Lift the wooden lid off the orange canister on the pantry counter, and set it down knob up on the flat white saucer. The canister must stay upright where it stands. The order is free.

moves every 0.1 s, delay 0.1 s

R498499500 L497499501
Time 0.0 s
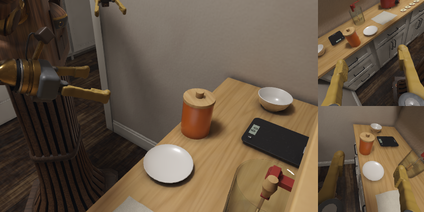C535 R465569372575540554556506417100e421483382 L449568512535542416408499461100e381512610

R498502499 L498502501
R498508499e508512504 L498508501e513510497
R498518499e508521504 L498517501e513519497
R498527499e509529503 L498526501e513528497
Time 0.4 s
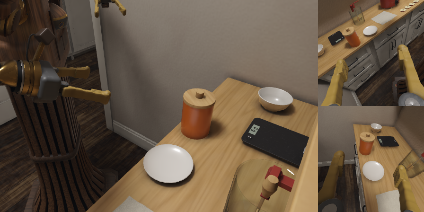C535 R465570372574540554556506418100e421484382 L449569512535542416408499461100e382513611

R497533499e509534500 L498532501e515533498
R497533499e509534501 L498532501e515533498
R498530499e509533503 L498530501e513532497
R498529499e509532504 L497529501e512531497
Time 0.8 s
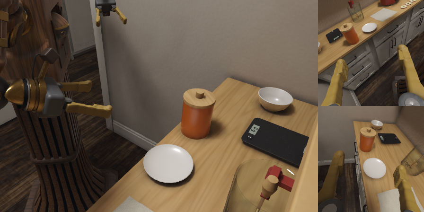C535 R465580372574540554556506418100e421493381 L449579512535542416408499461100e382522611

R498526500e508530506 L497526501e511528496
R498520500e507526509 L497520501e510523495
hold
hold
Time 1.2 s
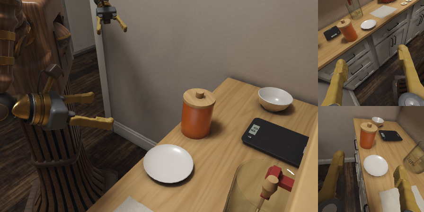C535 R465588372574540554556506418100e421502381 L449587512535542416408499461100e382531611

hold
hold
R501501502 L501501498
R506502506499500501496 L506503493500499499500
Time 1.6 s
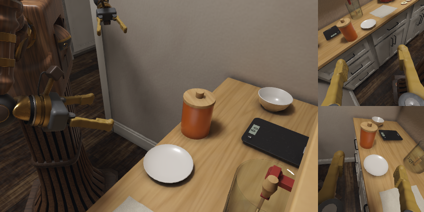C535 R465589372574540554556506418100e421503382 L449588512535542416408499461100e382532610

R516503514498500502500 L514506484499497499500
R526504521497500503496 L523510476499495499500
R537506530496500505500e527499537 L532514467498494499500
R544507536495500506495e531500545 L539517460498493499500
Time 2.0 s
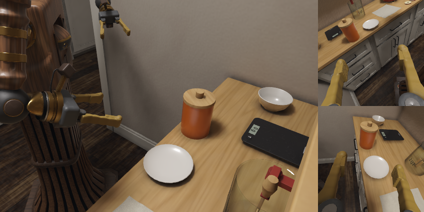C535 R471590377574542553556505417092e423502385 L454590507538541417409500459100e389535609

R548508540494500506500e533502550 L543519455497492498500
R550508543494500506496e532504552 L545520452497492498500
R551508543494500506500e531507552 L545520451497491498500
R551508543494500507495e530511553 L545520450497491498500
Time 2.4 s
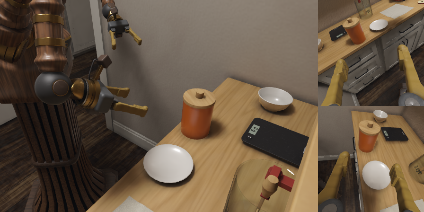C535 R486592389570550550556504417083e430501399 L469596494545539420412501452100e409545603

R552508543494500507500e529514552 L546520450497491498500
R552508544494500506496e527517551 L546520451497492498500
R552508544494500506500e526521549 L546520451497491498500
R551508544494501506495e526524546 L545520451497491497500
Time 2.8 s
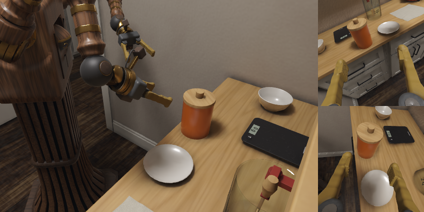C535 R503595403566559547556503417074e435502414 L484603479552536423417500444100e426556590

R551508543494501506500e525527543 L545520451497491497500
R551507543494501506497e525529539 L545520451497491498500
R547507539495500505500e524531534 L546521451497492498500
R541505535496500504500 L546520452497492498500
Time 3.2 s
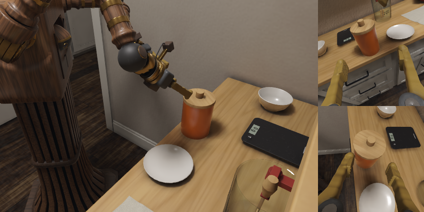C535 R519598417562566542555501417066e440507428 L499609464560533427422500437100e437568574

R530504526497500503500 L545520452498492497500
R520502518498500502500 L544520453498491498500
R510501509498500501500 L540518456498492498500
L534516462498493498500
